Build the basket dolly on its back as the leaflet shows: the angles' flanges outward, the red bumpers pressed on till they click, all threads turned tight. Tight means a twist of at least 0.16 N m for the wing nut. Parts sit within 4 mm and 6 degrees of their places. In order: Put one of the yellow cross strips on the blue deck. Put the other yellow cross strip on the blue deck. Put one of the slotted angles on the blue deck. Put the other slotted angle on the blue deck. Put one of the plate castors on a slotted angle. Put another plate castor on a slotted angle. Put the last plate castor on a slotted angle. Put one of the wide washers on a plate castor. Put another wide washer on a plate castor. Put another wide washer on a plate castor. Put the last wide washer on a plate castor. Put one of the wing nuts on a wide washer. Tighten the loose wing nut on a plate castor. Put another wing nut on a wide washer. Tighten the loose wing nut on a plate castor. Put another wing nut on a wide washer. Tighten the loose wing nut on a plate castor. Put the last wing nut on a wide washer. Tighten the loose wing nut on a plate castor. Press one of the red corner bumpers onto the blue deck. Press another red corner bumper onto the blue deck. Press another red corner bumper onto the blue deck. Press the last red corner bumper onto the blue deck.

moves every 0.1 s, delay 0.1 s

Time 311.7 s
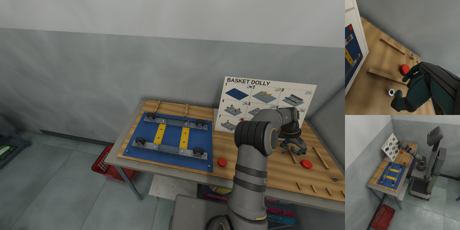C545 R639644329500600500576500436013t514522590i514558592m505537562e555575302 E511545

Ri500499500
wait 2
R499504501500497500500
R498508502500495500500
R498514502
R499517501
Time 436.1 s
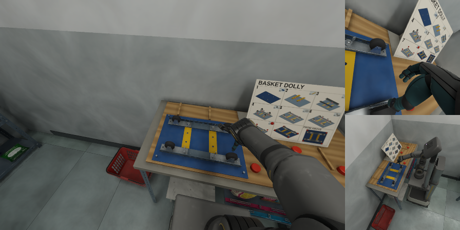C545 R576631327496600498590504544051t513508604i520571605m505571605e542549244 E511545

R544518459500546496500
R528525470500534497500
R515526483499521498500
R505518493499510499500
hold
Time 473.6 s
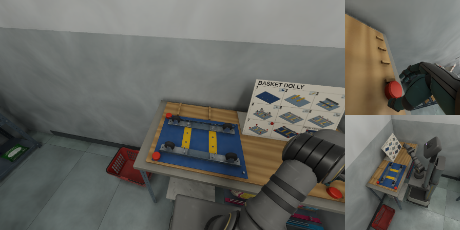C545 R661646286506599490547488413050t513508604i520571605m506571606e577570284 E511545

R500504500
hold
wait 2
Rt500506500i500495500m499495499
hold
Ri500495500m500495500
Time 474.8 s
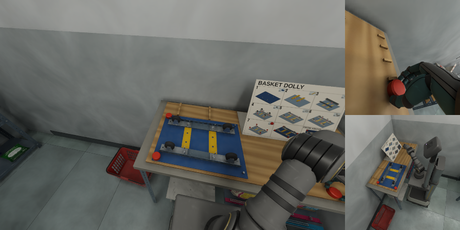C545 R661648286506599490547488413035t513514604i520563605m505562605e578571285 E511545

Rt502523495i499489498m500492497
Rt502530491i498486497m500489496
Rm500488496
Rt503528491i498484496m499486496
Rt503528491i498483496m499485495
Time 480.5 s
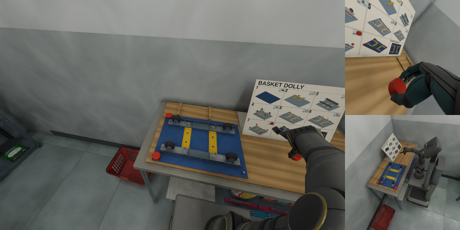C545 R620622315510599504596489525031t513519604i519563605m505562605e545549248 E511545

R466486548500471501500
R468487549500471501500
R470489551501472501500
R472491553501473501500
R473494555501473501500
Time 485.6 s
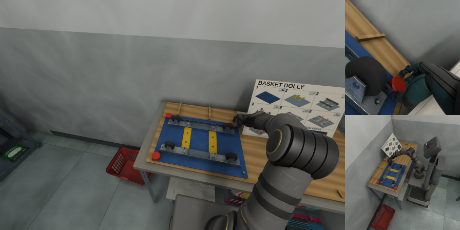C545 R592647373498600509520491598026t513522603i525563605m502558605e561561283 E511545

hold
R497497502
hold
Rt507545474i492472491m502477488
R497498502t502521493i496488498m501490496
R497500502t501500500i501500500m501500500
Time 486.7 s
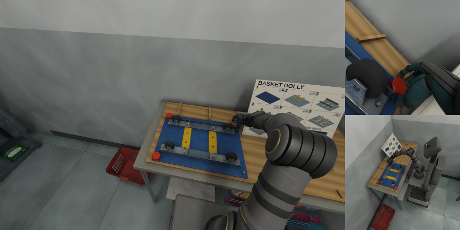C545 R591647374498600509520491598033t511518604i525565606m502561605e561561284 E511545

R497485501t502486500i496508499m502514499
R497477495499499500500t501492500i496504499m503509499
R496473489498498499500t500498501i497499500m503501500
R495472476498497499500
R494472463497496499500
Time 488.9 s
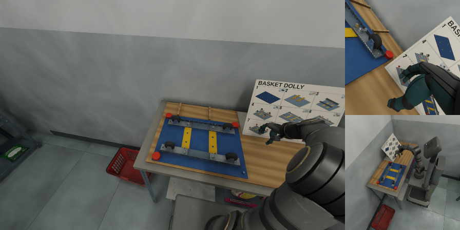C545 R609631341500600500505500600050t513508605i520571606m505571605e557553266 E511545

B500479500
B500469500
B500460500
B500452500
B500446500
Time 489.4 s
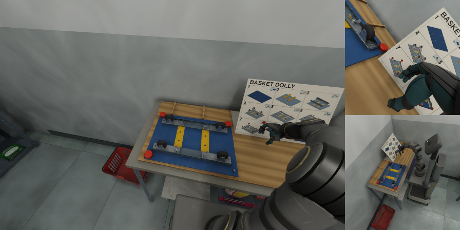C545 R609631340500600500505500600050t513508605i520571606m505571605e558552266 E511545

B500440500
B500436500
B500432500
B500430500
B500430500
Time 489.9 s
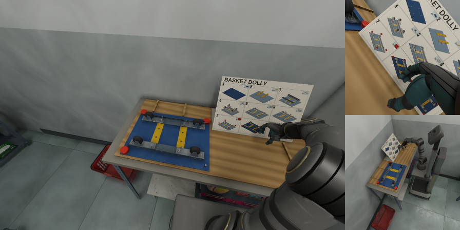C545 R609631341500600500505500600050t513508605i520571606m505571605e557552266 E511545

B500432500
B500434500
B500437500
B500442500
B500449500
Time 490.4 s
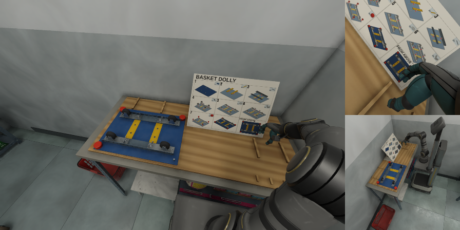C545 R609631341500600500505500600050t513508605i520571606m505571605e557553266 E511545

B500457500
B500465500
B500473500
B500483500
B500493500
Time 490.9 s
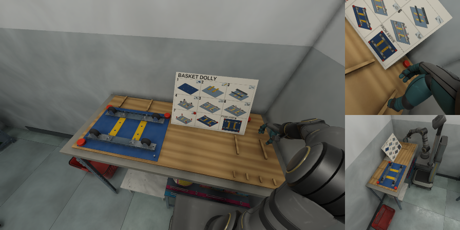C545 R608631341500600500505500600050t513508605i520571606m505571605e557553266 E511545

hold
hold
hold
hold
R502501511500499500500
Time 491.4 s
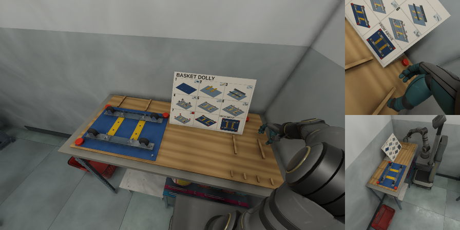C545 R609631341500600500505500600050t513508605i520571606m505571605e557553266 E511545

R504503523500498500500
R507506538500497500500
R509507547500496500500
R509508552500495500500
R508509554500494500500
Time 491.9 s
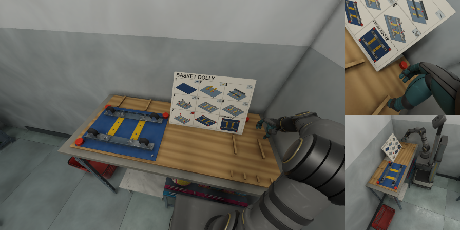C545 R611632352500600500502500600050t513508605i520571606m505571605e562557274 E511545

R507509555501494500500
R506510555501494500500
R504511554501494500500
R501512551501493499500
R498512542501494499500
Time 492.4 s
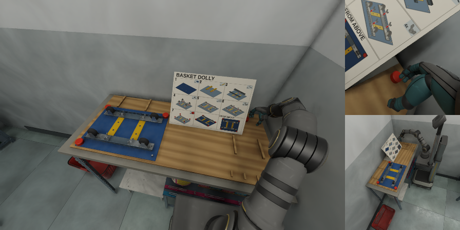C545 R614637376499600499493501600050t513508605i520571606m505571605e571572291 E511545

R496511532501495499500
R496507519501496500500
hold
hold
hold
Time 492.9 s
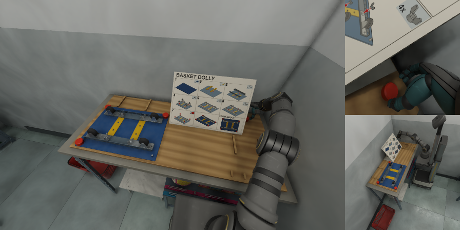C545 R613641389500600500485500599050t513508605i520571606m505571605e575586300 E511545

hold
hold
hold
R501499499
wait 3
R500510499
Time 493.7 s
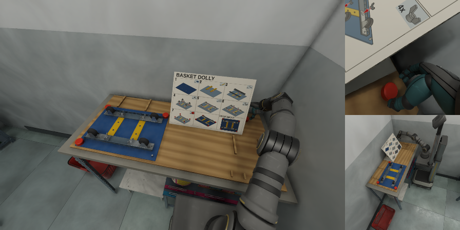C545 R613641389500600500485500599050t513508605i520571606m505571605e575586300 E511545

R499518500499501500500
R499521500
R500516500
R500509499
hold
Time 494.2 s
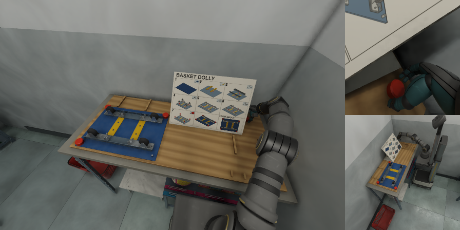C545 R613648389500600499486501599050t513508605i520571606m505571605e575588300 E511545

hold
hold
Rt500505500i500495500m500495500
hold
Ri500495500m500495500
Rt500504500i500495500m500495500
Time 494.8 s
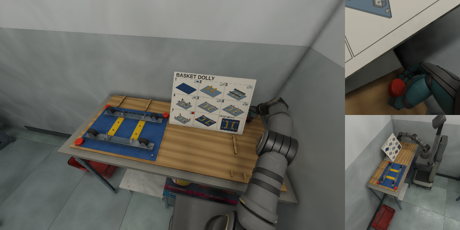C545 R613648389500600499486501599042t513512605i520566606m505567605e575588300 E511545

Rt500504500i500494500m500495500
R500500500t500504500i500494500m500495500
Rt500499500i499497500m500495500
Rt500507499i499496499m500497499
Rt502523494i498489497m500491496
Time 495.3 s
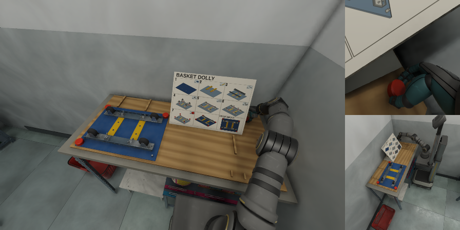C545 R613648389500600499486501599035t513513605i520561606m505561606e575588300 E511545

Rt504537487i498483495m499485494
Rt504539484i498481494m499483493
Rt504538484i498479493m499482493
Rm500481493
hold
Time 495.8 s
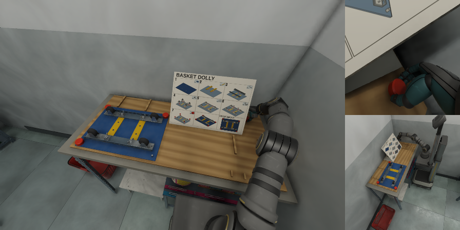C545 R613648389500600499486501599030t512517604i521560605m505560605e575588300 E511545

hold
hold
R500492500
R500484499
R501476496500502500500
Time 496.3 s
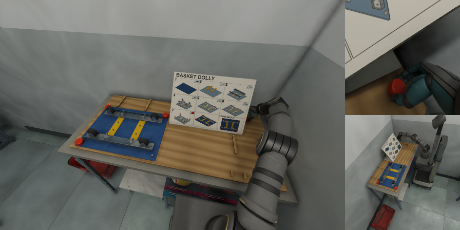C545 R613647389500600499486501599030t512517604i522559605m506560605e575587300 E511545

R503474490500505500500
R503476477500507500500
R503480465500507500500
R500486456500506500500
R498491453500505500500
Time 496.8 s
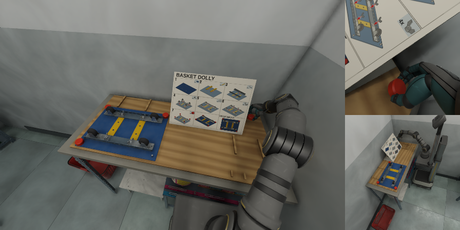C545 R614637380500600500494500600030t512517604i522559605m506560605e572576295 E511545

R495495453500504500500t506537484
R494496453499503500500
R492497452
R490497452499499500500
R483497451500493500500
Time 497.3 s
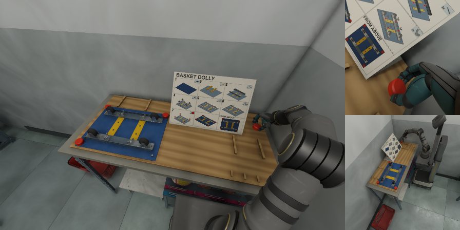C545 R611635359500600500499500600030t512517604i522559605m506560605e566561280 E511545

R474497451500486501500
R463497454500481501500
R454497460499480501500
R446497469499481501500
R442497475499482501500
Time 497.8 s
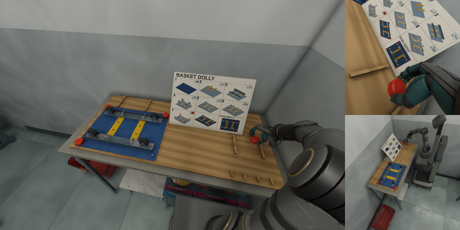C545 R596633338500600501477499597030t512517604i522559605m506560605e557552265 E511545

R439497481500483501500t507538484i496479493m498481492
R438497485500484501500
R438497488500485501500
R437498490500485501500
R437498492500486501500
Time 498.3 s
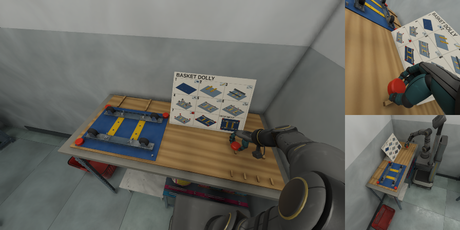C545 R569632330500600501454499589029t516517604i520560605m503558605e544549253 E511545

R437498494500486500500t502538484i497478493m501484493
R437499496500487500500
R437499496500487501500
R438500497500487501500t500538484
R438499497500487501500
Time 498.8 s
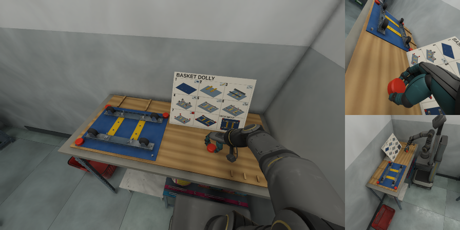C545 R540632328500600501436499577029t516517604i519560605m503558605e537549244 E511545

R438500498500486501500
R437500499500486501500
R437502500500486501500
R437502500500486501500
R437503500500485501500
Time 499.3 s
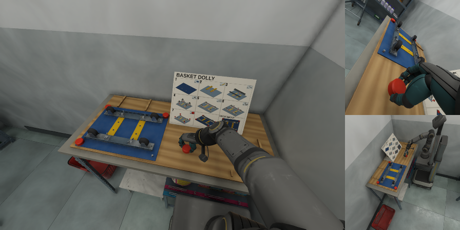C545 R512632327499600501421499562029t514517604i519560605m503559605e536550243 E511545

R438504500501484501500
R438506501501483501500t502537484
R440508501501481501500
R447511502500480501500
R457514502500479501500
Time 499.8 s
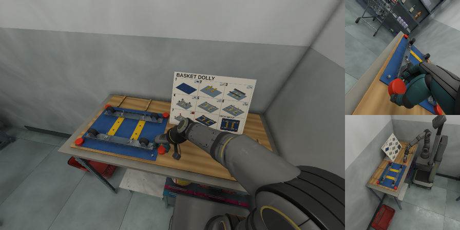C545 R483635327499600501408499539029t513517604i519560605m503559605e539549256 E511545

R472517502500484501500
R486517501501489501500
R496512501t501531489i499482494m501485494
Rt500527491i499484495m502487495
hold
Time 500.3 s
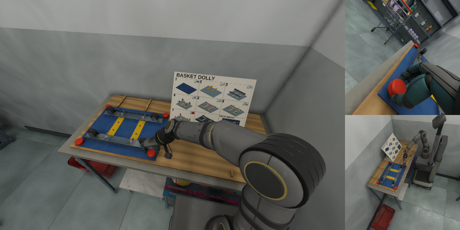C545 R474641327498600501402498520030t511517604i520560605m504559605e540552271 E511545

Rt503527492
hold
Rt506528492i497486496
hold
Rt507528491m499487495
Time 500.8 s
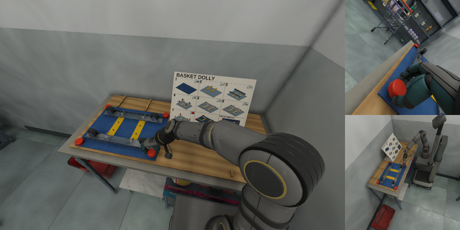C545 R474642327498600502402498520030t509517604i521559605m506560605e540552271 E511545

R502499501
hold
hold
hold
R500502499
